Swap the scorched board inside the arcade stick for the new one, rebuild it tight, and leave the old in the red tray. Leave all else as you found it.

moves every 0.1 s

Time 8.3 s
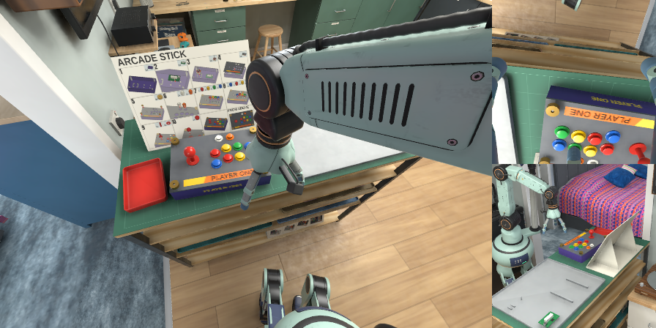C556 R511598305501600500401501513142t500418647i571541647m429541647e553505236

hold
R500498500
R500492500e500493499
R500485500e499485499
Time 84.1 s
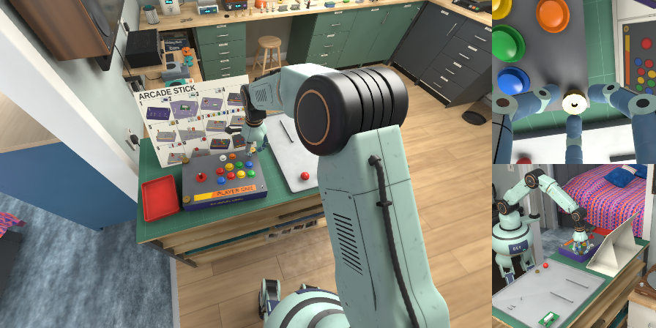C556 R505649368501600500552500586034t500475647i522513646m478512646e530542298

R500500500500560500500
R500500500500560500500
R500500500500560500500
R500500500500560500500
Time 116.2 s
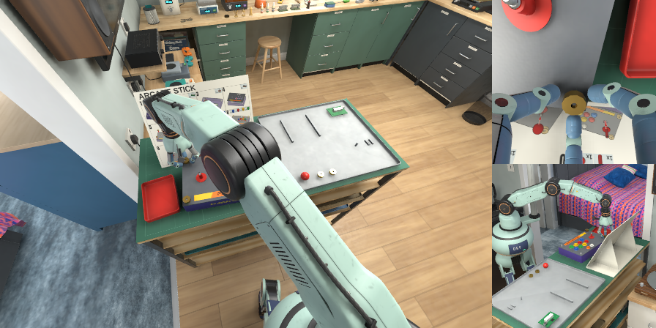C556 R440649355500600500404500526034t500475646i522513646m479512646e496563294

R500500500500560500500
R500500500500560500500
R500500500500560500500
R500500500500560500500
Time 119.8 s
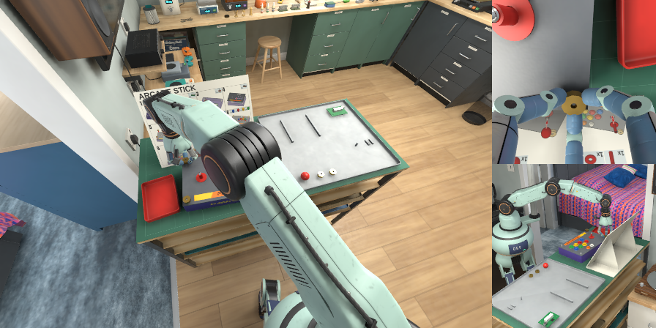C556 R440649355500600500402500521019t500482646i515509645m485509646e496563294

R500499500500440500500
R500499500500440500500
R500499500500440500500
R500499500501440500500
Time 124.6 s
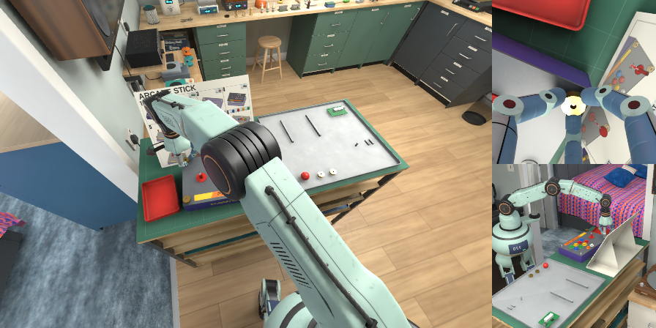C556 R440649355500600500477500597019t500482646i515508646m484508646e496562294

R501499500500440500500
R501499500500440500500
R500499501500441500500
R500499501500440500500
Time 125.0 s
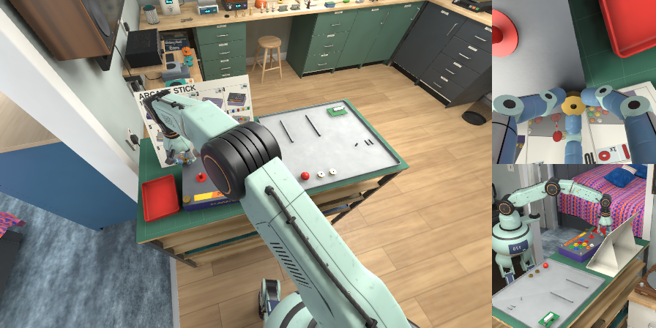C556 R440649355500600500410500543019t500482646i515508646m485508646e496563294

R501499501500440500500
R500499501500440500500
R500499501501440500500
R500499501501440501500
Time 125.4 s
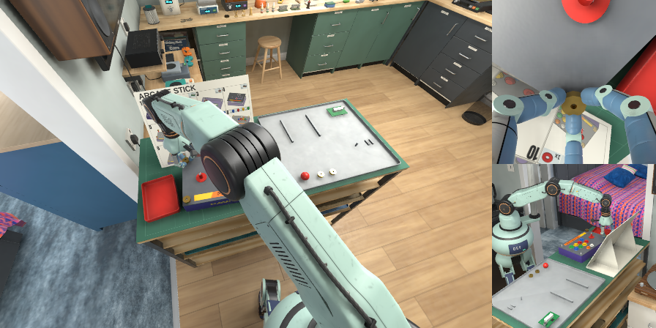C556 R440649355501600500410501456019t500482646i515508646m485508646e496563294

R500499501500440500500
R500499501500441500500t500508496i489495495m512494494
R500499501500440500500t500502499i496498498m504498498
R500499500500448500500t500499500i501500500m499500500
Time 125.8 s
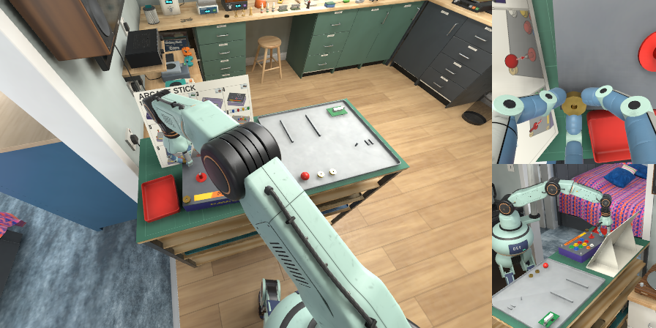C556 R440648355501600500479500402020t500482646i515509646m484509646e496563294

R499499500500490500500t500496500i503501500m498501500
R499499500500534500500t500495500i504502500m497502500
R500500500500555500500
R500500500500560500500t500498500
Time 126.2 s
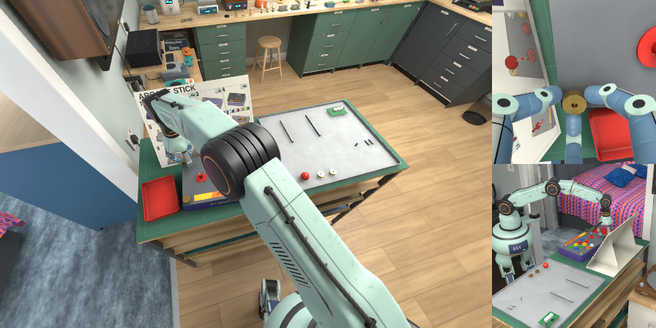C556 R440648355501600500454500411029t500477646i519511646m481511646e496563294

R500500500500560500500i502501500m498501500
R500500500500560500500t500499500i502501500m498501500
R500501500500560500500m498501500
R500500500500560500500
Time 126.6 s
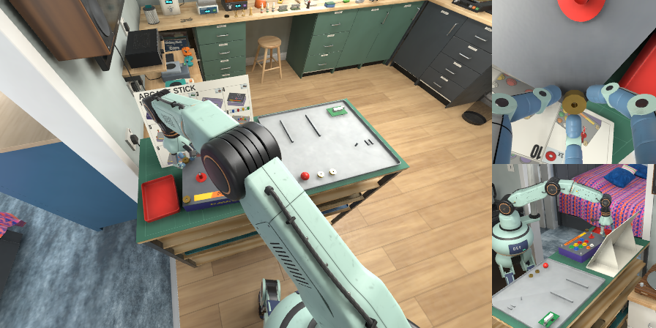C556 R440648355500600500402500481032t500476646i521512646m479512646e496563294

R500500500500560500500m499501500
R500500500499559500500t500499501
R500500500499559500500i501501501
R500500500500560500500
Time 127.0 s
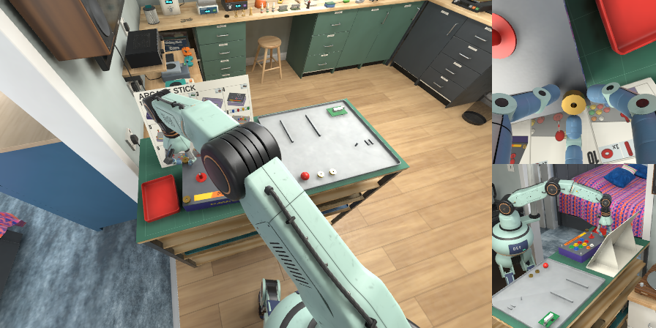C556 R440648355500600500424500565034t500475647i521512646m478513646e496563294

R500500500500560500500
R500500500500560500500
R500500500500559500500
R500500500500560500500
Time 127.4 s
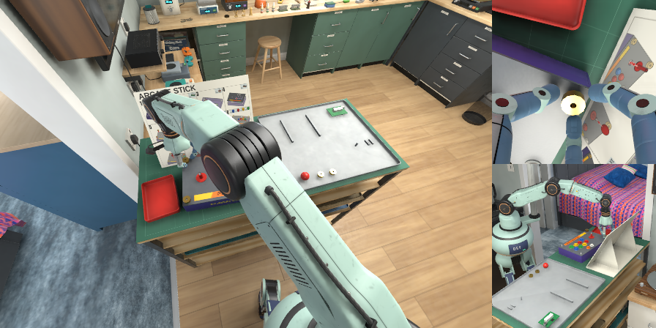C556 R440648355500600500503500600035t500474647i522513647m478513646e496563294

R500500500500561500500
R500500500500559500500
R500500500500559500500
R500500500500560500500
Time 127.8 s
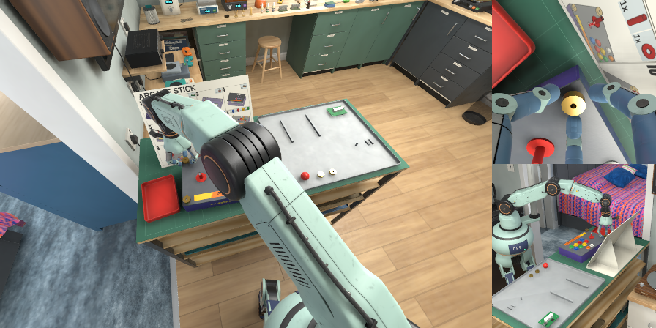C556 R440648355500600500580499560035t500474647i522513647m478513646e496563294

R500500500500560500500
R500500500500560500500t500506500i495497500m504498500
R500500500500559500500
R500500500500555500500t500506500i495497500m504498500
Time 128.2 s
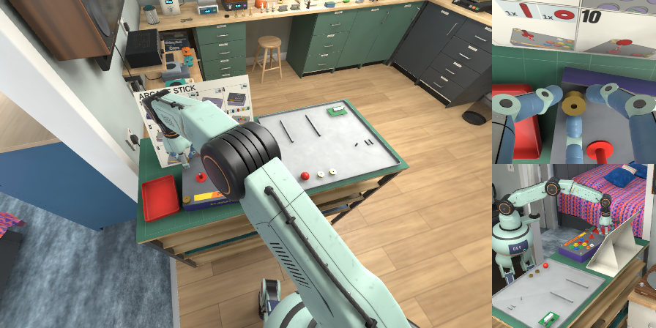C556 R440648355500600500597500474028t500479647i519511647m480512647e496563294

R500500500500535500500t500504500i495497500m504497500
R500500500500513500500t500501500i499499499m502499500
Rt500505497i493496496m506496497
Rt500509495i488493493m511494494
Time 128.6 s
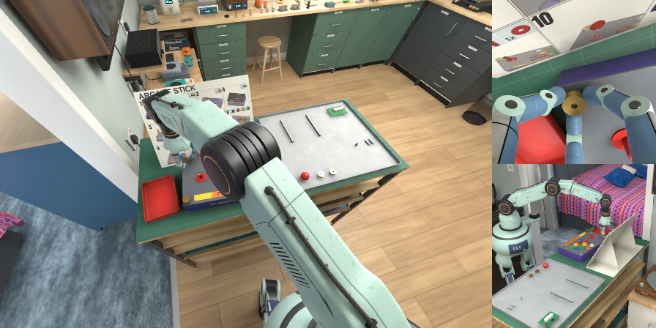C556 R440648355500600500584500446022t500481647i516509647m483510647e496563294

R500500500500495500500t500512494i485492492m514492492
R500499500500475500500
R500499500500453500500i486491492
R500499500500442500500t500512495i486490492m515492492
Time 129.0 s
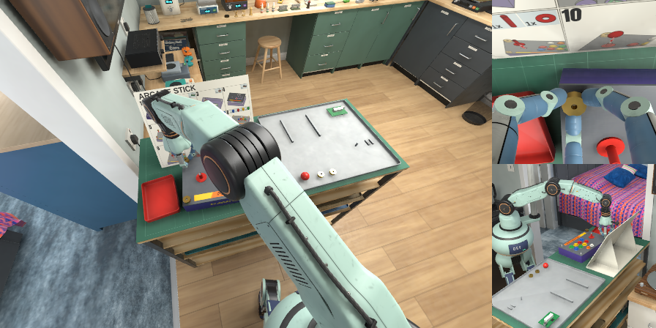C556 R440649355500600500598500480020t500483646i515509646m483509646e496563294

R501499500500441500500
R501499500500440500500m515493492
R500499500500440501500
R500499500500441501500
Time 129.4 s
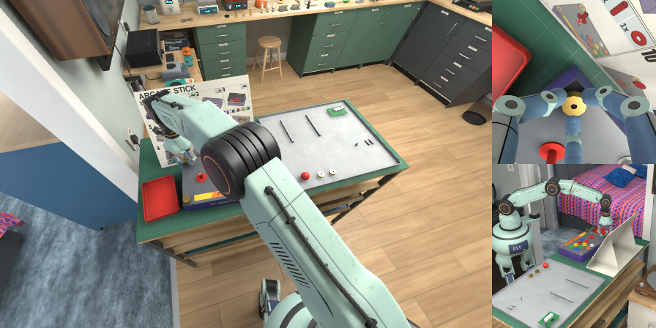C556 R440648355500600500578500563020t500483646i515509646m483509646e496563294

R501499500500440500500
R500499500501439500500
R500499500500440500500
R500499501500440500500
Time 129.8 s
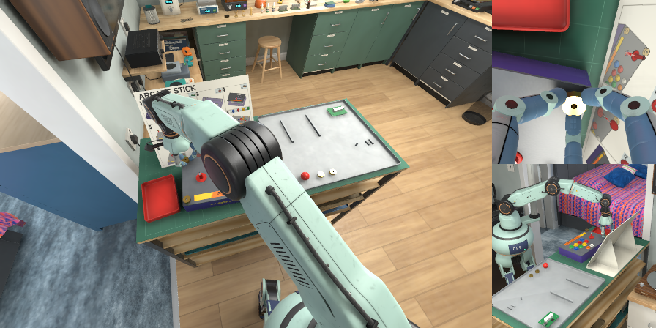C556 R440648355500600500499500600020t500483646i515509646m484509646e496562294

R500499501500440500500
R500499500500441500500
R500499501500440500500
R500499501500440500500
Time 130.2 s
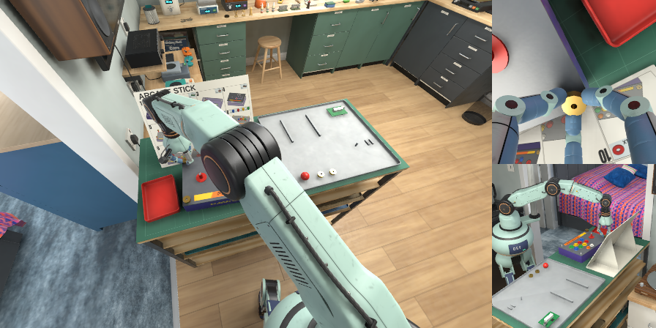C556 R440648355500600500422500562020t500483646i515509646m484509645e496563294

R500499500501439501500
R500499500501440501500
R500499500500441500500
R500499500500440499500
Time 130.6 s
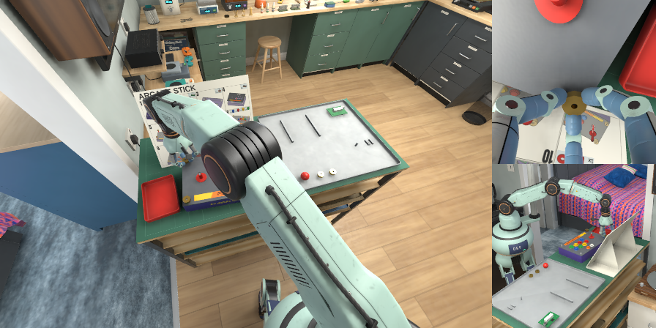C556 R440648355500600500403500477019t500483646i515509646m484509645e496563294

R500499500500439500500
R500499500500440500500
R500499500501441500500t500509496i489492494m511495495
R500499500501440501500t500503499i496497499m504498499
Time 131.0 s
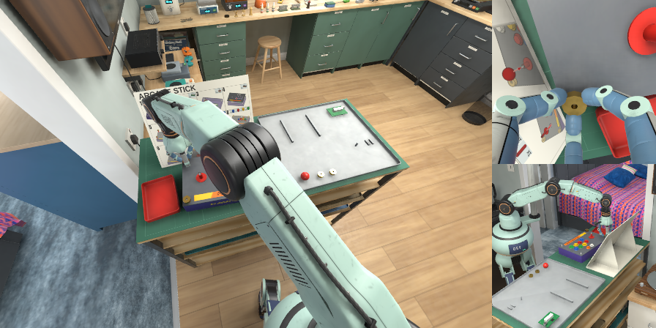C556 R440648355501600500458500409020t500483646i515509646m484509646e496563294

R500499500500448501500t500499500i501500500m499500500
R500499500500490500500t500497500i503501500m497501500
R500500500500534500500t500495499i504502499m496502499
R500500500500555500500t500493500i506503500m495504500
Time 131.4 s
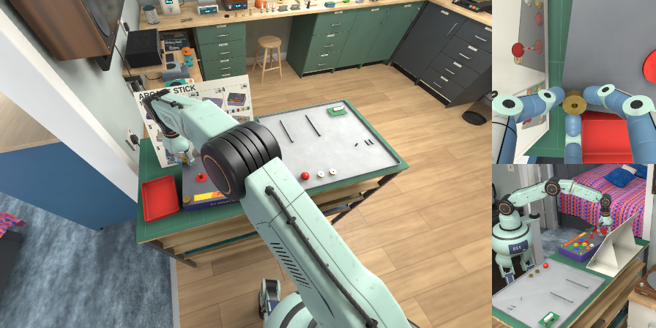C556 R440648355500600500474500403026t500479646i518510646m481510646e496562294

R500500500499560500500t500495500i504503500m498502500
R500500500499560500500m499501501
R500501500500559500500i501500500
R500500500500560500500
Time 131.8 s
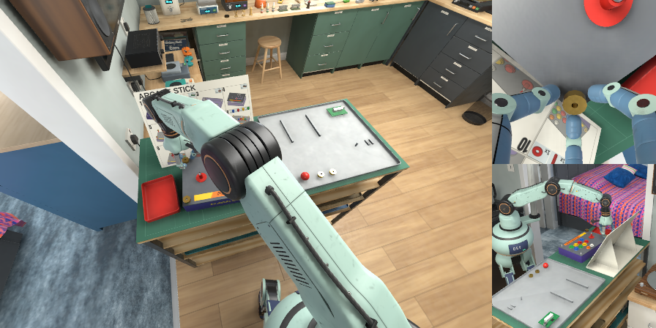C556 R440648355500600500409500459035t500475646i522513646m478512646e496562294

R500500500499560500500
R500500500499560500500
R500500500500560500500
R500500500500560500500
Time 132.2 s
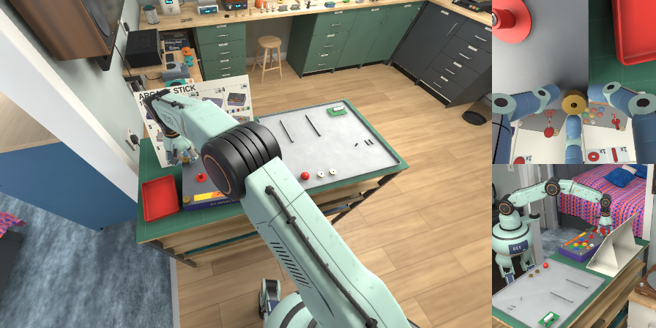C556 R440648355500600500412500547035t500475646i522512646m478512647e496562294

R500500500499559500500
R500500500499559500500
R500500500500559500500
R500500500500559500500
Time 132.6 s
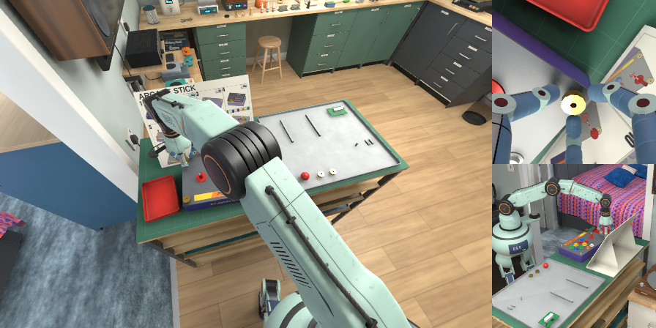C556 R440648355500600500481500598035t500475646i522512646m478512647e496562294

R500500500500560500500
R500500500500560500500
R500500500500560500500
R500500500500560500500
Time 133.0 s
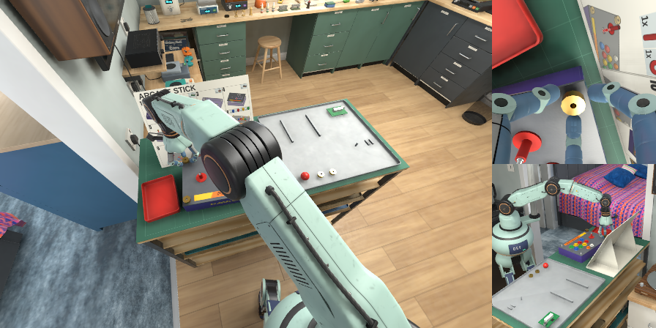C556 R440648355500600501565500576035t500475646i522512646m478512647e496562294

R500500500500559500500
R500500500500560500500
R500500500500560500500t500504500i496498500m505498500
R500500500500559500500
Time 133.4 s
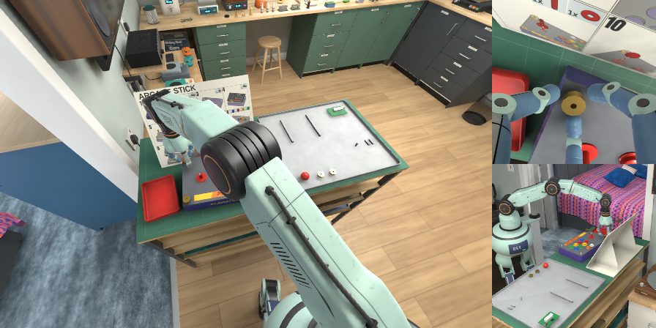C556 R440648355500600501600500497033t500475646i522512646m479512647e496562294

R500500500500556500500t500504500i496498500m505498500
R500500500500535500500t500504500i496498500m504497500
R500500500500512500500t500504500i496498500m503498500
Rt500500499i499499499m502498499
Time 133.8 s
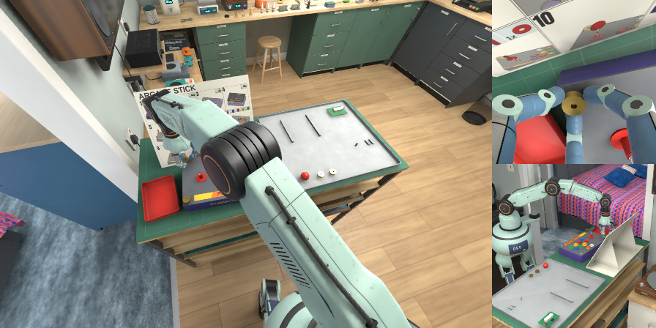C556 R440648355500600501584500446023t500481646i517510647m483510647e496562294

R500500500500500500500t500503498i494497497m507496496
R500500500500496500500t500506497i490495495m511493494
R500500500500475500500t500507497i489494495m511493494
R500499500500453500500
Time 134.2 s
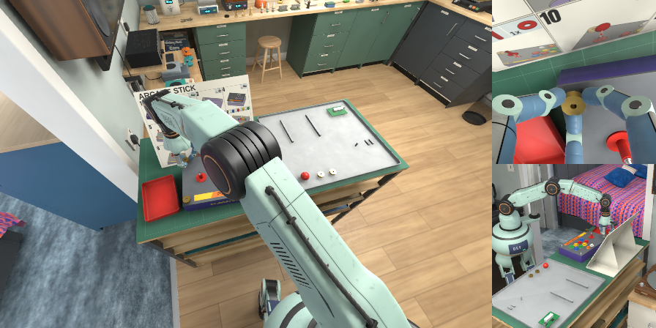C556 R440648355500600501592500460020t500482645i516509646m484509646e496562294

R499499500500443500500t500507497i490494495m512494494
R499499500500440500500t500508497i489493494m514493493
R500499500500440500500t500509496i487492493m516492492
R500499500500441500500t500510496i487492492m516492491
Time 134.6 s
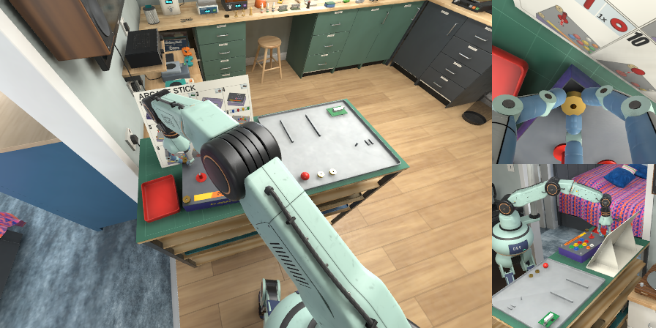C556 R440648355500600500590499545020t500482645i515509646m484509646e496563294

R500499500500440500500
R500499500500440500500
R500499500500440500500
R500499500500440501500
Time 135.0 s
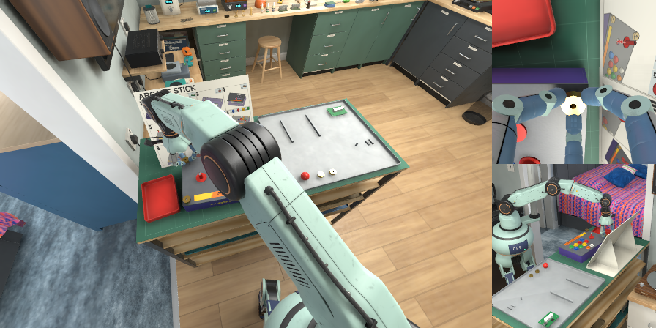C556 R440648355500600500521500598019t500482645i515508645m485509646e496563294

R501499500500440501500
R501499500500440500500
R500499500500441500500
R500499500500440500500
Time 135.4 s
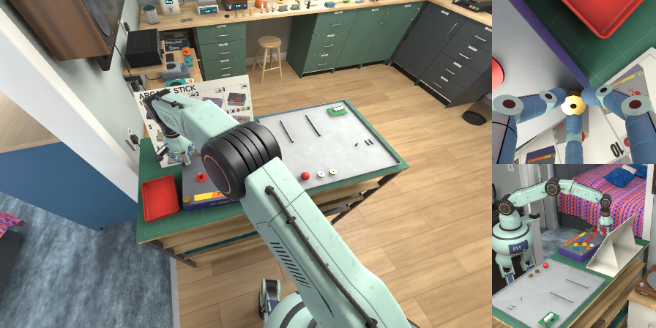C556 R440648355500600500437500578020t500482645i516508645m485509646e496563294

R501499500501440500500
R500499500501440500500
R500499500500440500500
R500499501500441500500
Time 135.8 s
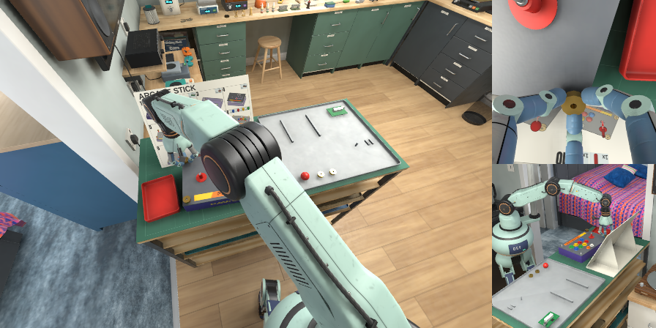C556 R440648355500600500400500499020t500482645i516508645m485509646e496563294

R500499501500441500500
R500499500500440500500
R500499500500440500500
R500498501501440501500
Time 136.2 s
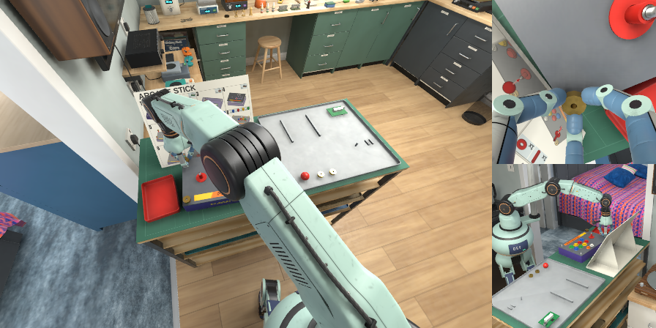C556 R440648355501600500438500422019t500482645i516508645m485509646e496563294

R500498500500440501500
R500498500500441500500
R500500500500440500500
R500499500501445500500
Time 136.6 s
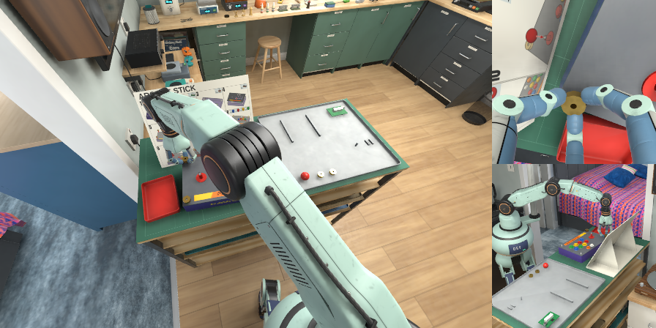C556 R440647355500600500522500402019t500482645i516508645m486510646e496563294

R500499500501465500500t500510495i485494493m514491492
R500499500500487500500
Rt500508496i488495495m512492494
Rt500506497i490496496m509494495
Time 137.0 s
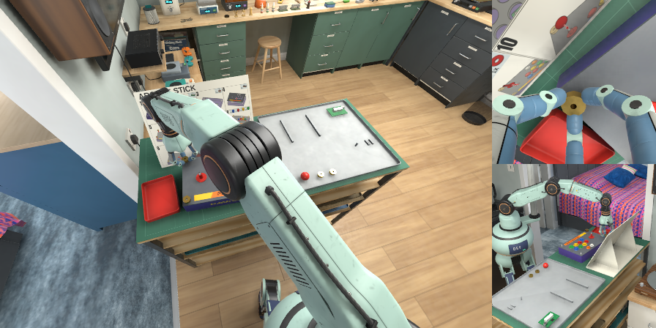C556 R440647355500600500551500414020t500482645i516509645m485509646e496562294

hold
R500497500m510494495
R500494500
R500492500
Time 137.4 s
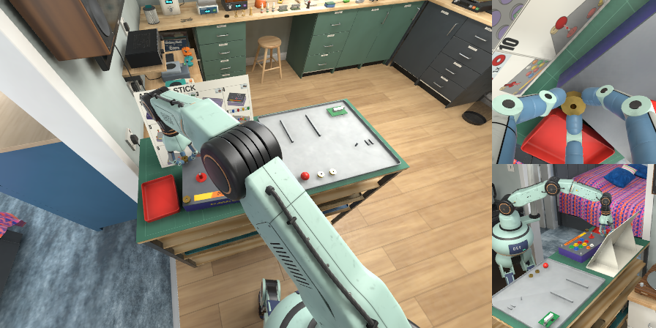C556 R440646355500600500551500414020t500482645i516509646m485509646e496562293

R502491500500501500500
R511491500500508500500
R522493500500518500500
R536495500500529500500
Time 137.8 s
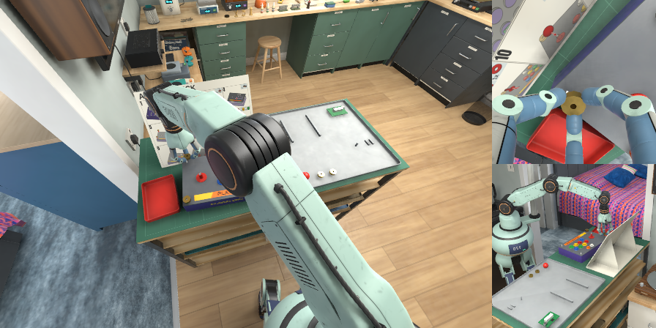C556 R444642355500600500539500408020t500482645i516509646m485509646e500556293

R547498500500537500500i490495495m511494494
R555499500500541500500t500509496i488494494m513493493
R560499500499542500500t500510495i487493493m515492492
R561499500499542499500i486493493
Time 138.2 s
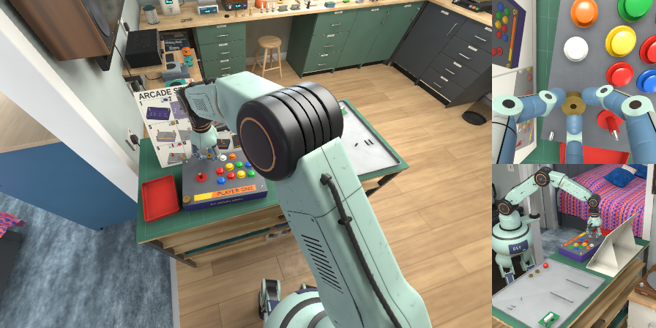C556 R467642355500600500482500402020t500482645i516509646m485509646e513542292

R562500500499542499500t500510495
R562500500500542499500
R561499500500541499500
R561499500500541500500
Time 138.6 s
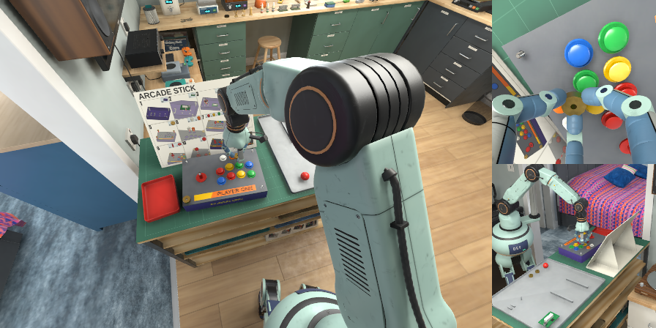C556 R494642355500600500427500431019t500483645i516509646m485510646e527533290

R562500500499542500500
R562501500499542499500
R562502500499541499500
R561503499500541499500
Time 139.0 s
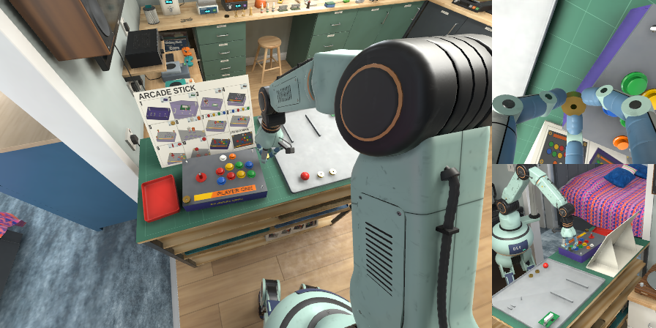C556 R521642355500600500401500487019t500483645i516509646m485510646e539528288

R561505499500541499500
R561506500500541499500
R562507501500542500500
R561507500500541500500
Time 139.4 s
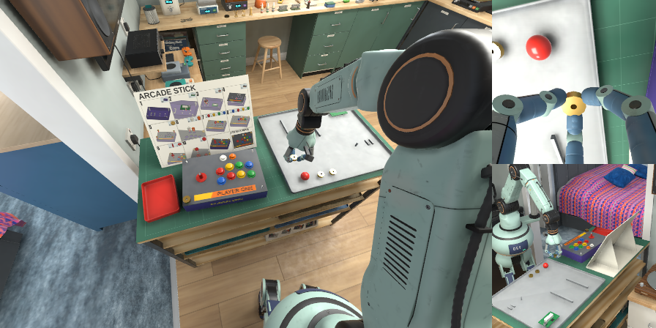C556 R547645355499600500412499548019t500483645i516509646m485510646e551528288

R561507499500541499500
R560507499500541499500
R561507500500542499500
R562507500499541499500
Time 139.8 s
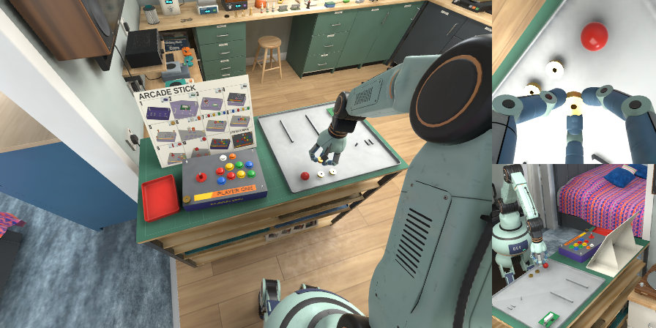C556 R574648355500600500457500591019t500483645i516509646m485510646e562530290

R560508500500541500500
R554514499500542500500
R545520499500540499500
R527525500500532499500
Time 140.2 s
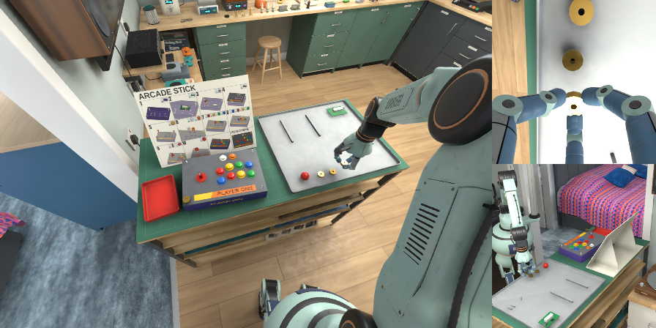C556 R597654355500600500518500598019t500483645i516509646m485510646e573536293

R510526500500523499500
R502520500500512499500
R500511500t500507497i489495495m511493495
R500504500t500502499i496498498m504498498
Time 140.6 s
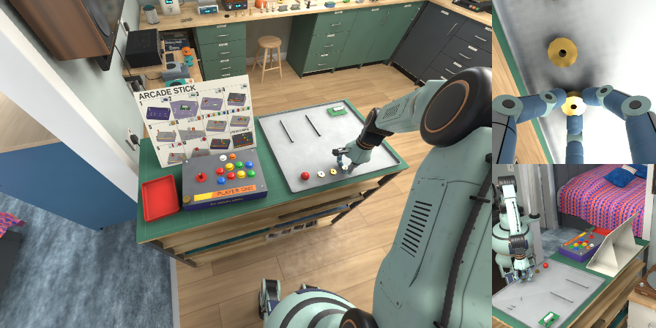C556 R600663355500600500539500592020t500482645i516509646m485510646e576541296

Rt500499500i501500500m499501500
Rt500497500i503501500m498502500
Rt500496500i503502500m497502500
hold
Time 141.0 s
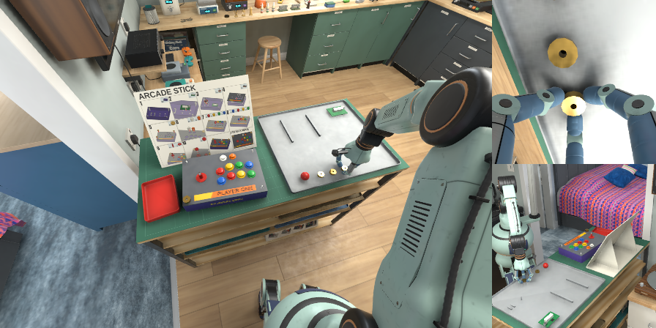C556 R600663355500600500539500592026t500479645i518510646m483511646e576541296

Rt500499500i502502500m497502500
Rt500498501i502502501m497501500
Rt500498501i502501501
Rt500498501m498500500
Rt500498501
Ri501501500
hold
R500499500
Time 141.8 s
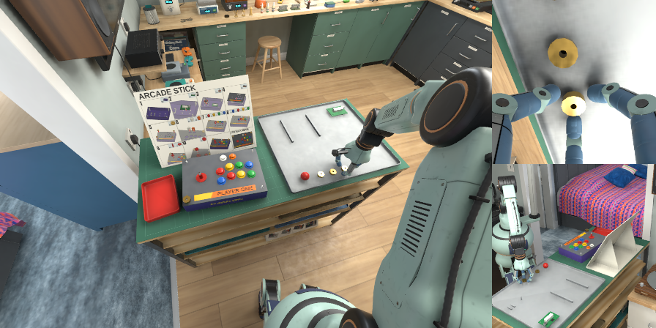C556 R600663355500600500538500592034t500475647i521513647m478513646e576541296

R500493500
R498485500
R492475498500499500500
R484471495500498500500
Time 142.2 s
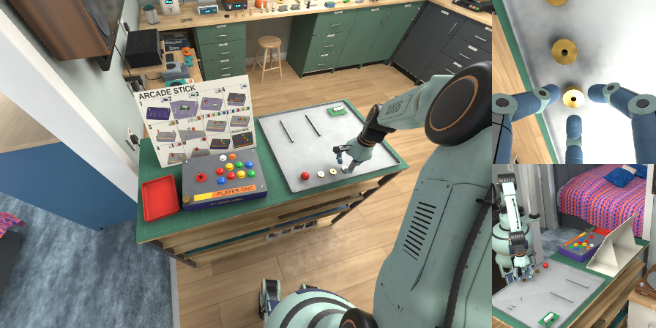C556 R598657354500600500538500593034t500475647i522513647m478513646e574537294

R467476491
R450485488500499500500
R442491486500498500500
R443493486
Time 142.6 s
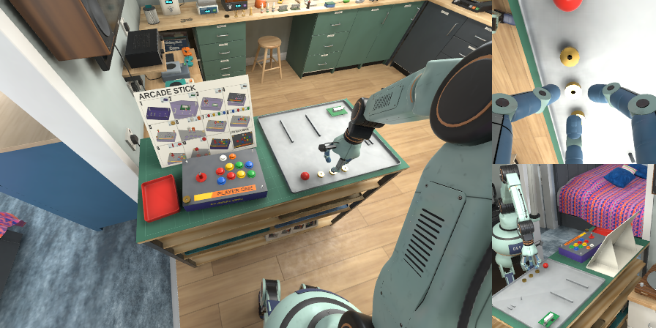C556 R580649350501600501536499593034t500475647i522513647m478513646e564528287

R443493485499499501500
R443492485499499501500
R442492485500498501500
R442493485500498501500
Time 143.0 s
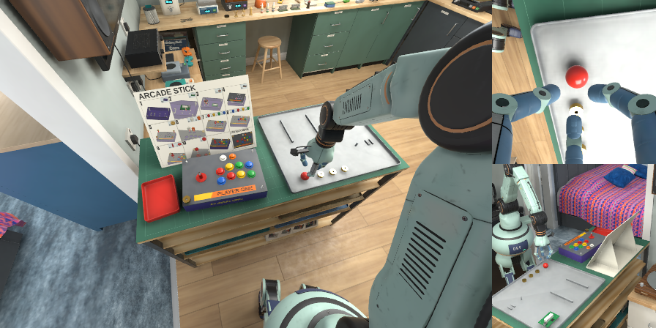C556 R555646343501600501534499594034t500475647i522513647m478513646e554522281

R442493485
R443493486499498501500
R443494486
R442495485500499501500
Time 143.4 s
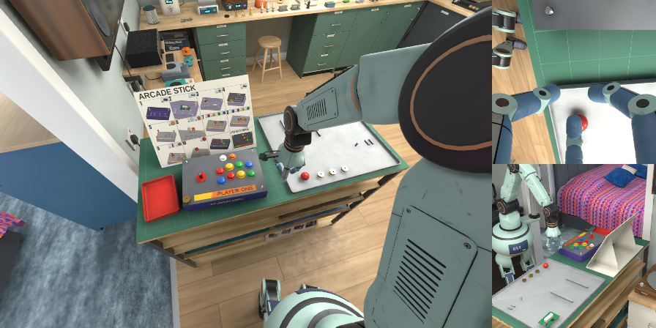C556 R530643336501600500531499595034t500475647i522513647m478513646e544519277

R442497485500498501500
R442498485
R443499485499499501500
R442499485499498501500
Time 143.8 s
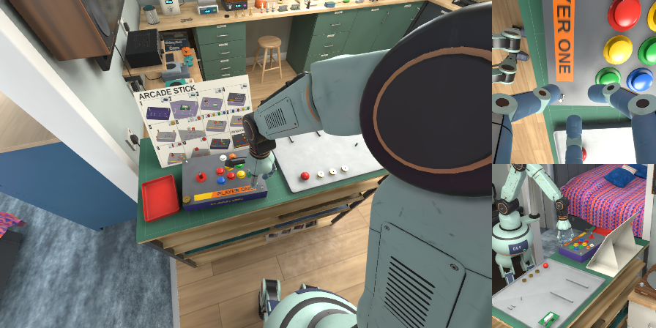C556 R505642330501600500529499596034t500475647i522513647m478513646e534519274

R442499486
R442499485500499501500
R442499485500498501500
R442498485
